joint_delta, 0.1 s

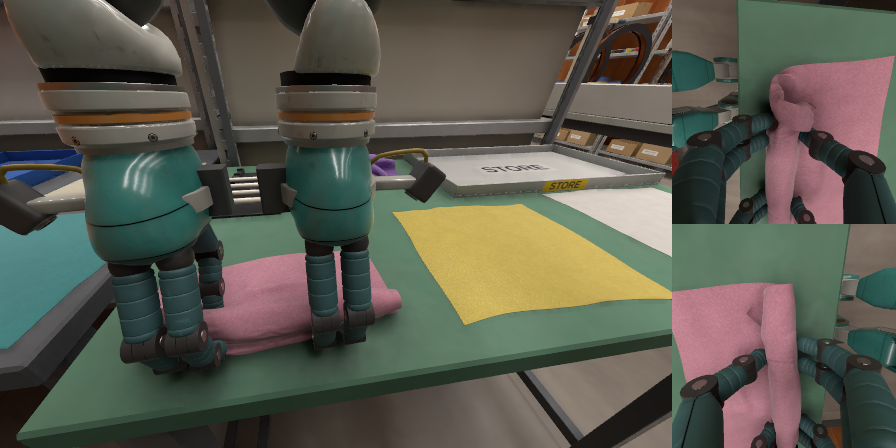R joints 102 38 -98 111 95 -65 -93, 345 -31 20, -8 1 -100, -100 -5 8, 27, tips 0 -24 145, 12 21 147, -12 20 146. L joints 94 47 -92 117 -90 72 91, 342 76 21, -8 0 -100, 100 5 -8, 25, tips 0 22 145, 12 -19 146, -12 -22 147. Torso joints 482. Base. Head -9 31. Camera 197 -13 201, 84 -13 -52, -15 -99 0

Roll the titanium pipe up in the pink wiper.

R499499501495502499496512t500496500i500507500m500508500 L500500500496501501497515t500508501i500492501m500494501 B500500500
